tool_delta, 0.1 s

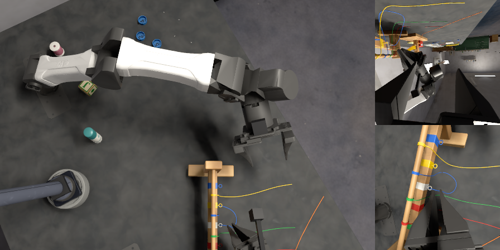R 101 881 -52, -35 85 39, 89 18 41, 10. L 182 839 105, 26 40 -88, 95 -25 17, 75. Camera 985, 0 98 21, 100 0 0

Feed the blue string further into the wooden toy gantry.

R494505499499511488505
